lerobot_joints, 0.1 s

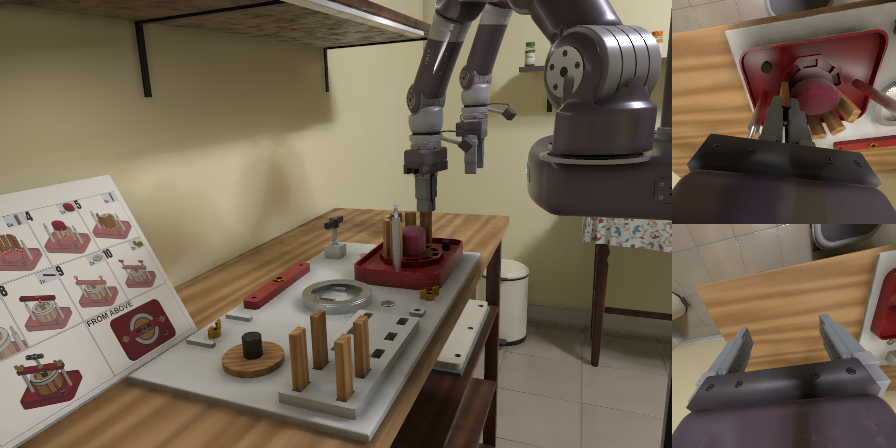R joints 43 23 21 108 0 28 -43, 323 -433 1029, 0 0 -100, 0 100 0, 94. L joints -46 36 26 82 0 36 28, 369 -126 987, 1 0 -100, 32 95 0, 11. Torso joints 815. Base. Camera 80 936 1222, 42 -88 -24, -91 -42 -5
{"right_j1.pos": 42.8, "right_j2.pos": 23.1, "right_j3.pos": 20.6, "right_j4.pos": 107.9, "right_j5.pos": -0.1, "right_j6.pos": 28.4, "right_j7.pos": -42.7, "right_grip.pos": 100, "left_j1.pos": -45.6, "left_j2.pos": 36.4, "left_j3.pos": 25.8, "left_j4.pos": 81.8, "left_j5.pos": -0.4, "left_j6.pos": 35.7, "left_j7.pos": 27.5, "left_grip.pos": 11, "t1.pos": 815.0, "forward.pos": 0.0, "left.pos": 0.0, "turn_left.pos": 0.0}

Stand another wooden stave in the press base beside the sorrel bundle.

{"right_j1.pos": 42.8, "right_j2.pos": 23.2, "right_j3.pos": 20.6, "right_j4.pos": 107.9, "right_j5.pos": -0.1, "right_j6.pos": 28.4, "right_j7.pos": -42.7, "right_grip.pos": 100, "left_j1.pos": -45.6, "left_j2.pos": 36.5, "left_j3.pos": 26.0, "left_j4.pos": 81.9, "left_j5.pos": -0.4, "left_j6.pos": 35.1, "left_j7.pos": 27.5, "left_grip.pos": 0, "t1.pos": 815.0, "forward.pos": 0.2, "left.pos": -0.1, "turn_left.pos": 0.0}
